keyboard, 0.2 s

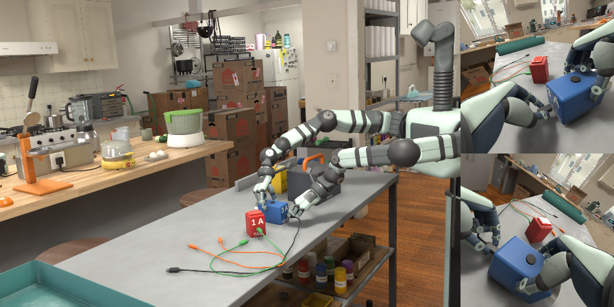R 105 517 1528, 21 95 -24, -65 -5 -76, 37, tips 13 0 105, 13 62 105, 5 38 54, -9 35 48. L 178 536 1480, -47 80 37, 64 2 77, 2, tips 14 -29 105, 14 -50 105, 5 -38 52, -8 -37 47. Base. Camera 573, -1 20 98, 100 7 0

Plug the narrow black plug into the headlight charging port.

R> x15 L> x2 thumb 0 -1 -1 index 0 1 -1
